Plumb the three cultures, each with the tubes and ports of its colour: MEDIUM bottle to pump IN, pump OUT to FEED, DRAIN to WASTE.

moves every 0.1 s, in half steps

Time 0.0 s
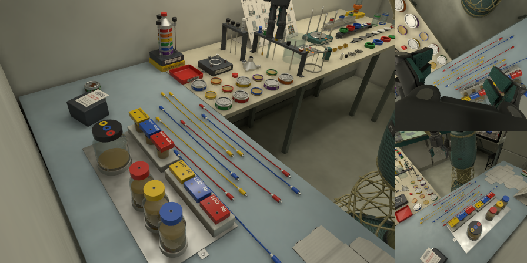C538 R564585491500600500477500403112e661520562

hold
B500500505
B500500518
R498500496 B500500535
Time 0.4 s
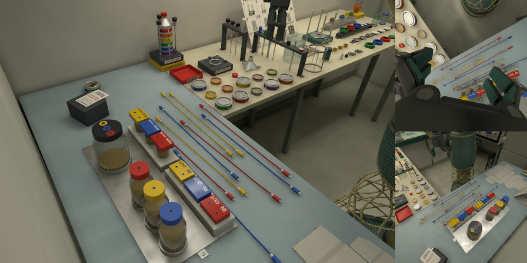C538 R563585486500600500480500402112e658520561

B500500550
B500500561
B500500566
R500500498 B500500565
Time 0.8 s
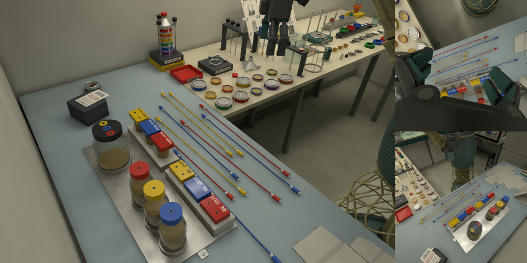C538 R555585457501600500499500400112e637520549

B500500559
B500500549
B500500534
R501498503 B500500516
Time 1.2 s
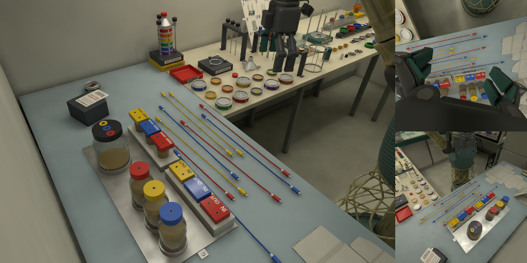C538 R553585436501600500511500401112e621520537

R502498505
R502498505
hold
hold
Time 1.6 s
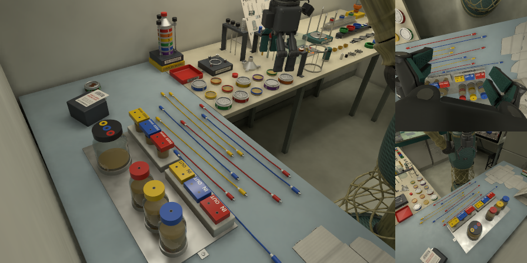C538 R554585437500600500511500401112e620520537

hold
hold
hold
R501500498498500499500
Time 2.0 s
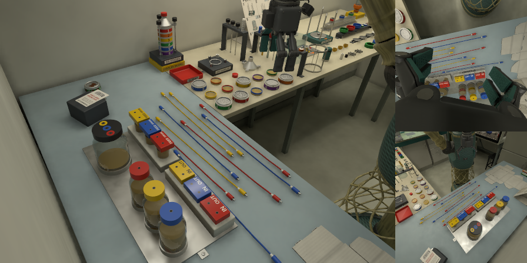C538 R554585437500600500511500401112e620520537

R500502494496500499500
R501506492495498496500e498502499
R501508487491498495500e496502499
R500508483488498493500e495504502
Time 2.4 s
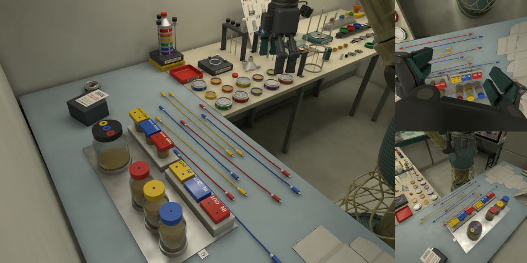C538 R554587435504600495512494401112e620521537

R500510478486498492500e492506503
R499512476482498491500e492508505
R498512471478498489500e492510505
R497510469476498491500e491512507
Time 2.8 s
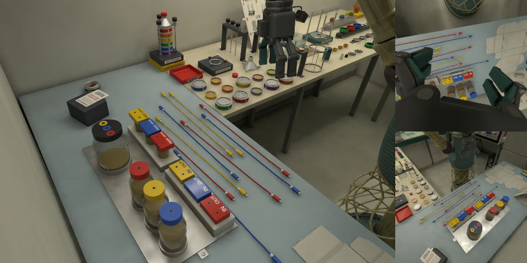C538 R553589429511598481513479403112e618522537

R496510466472498489500e488512508
R492508465469500490500e488512508
R487506461468502490500e486514508
R484504459466504489500e484518507
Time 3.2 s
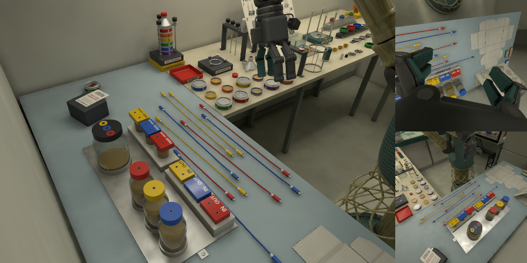C538 R552590422517591462511460409112e615525539

R475502460463506490500e484518509
R468498462460508493500e485520511
R461494463460512493500e485520511
R453492467460516493500e482522512
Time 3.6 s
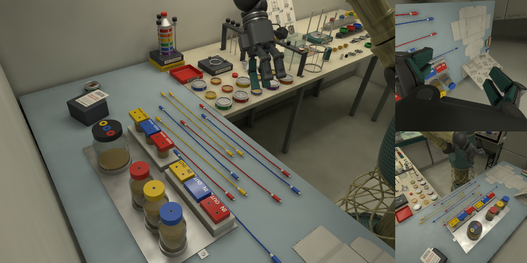C538 R544590413519573435501433425112e612529540

R441492471459520495500e484522513
R431494480460526497500e484524513
R421494489462530498500e483524515
R408496499464534499500e482524514
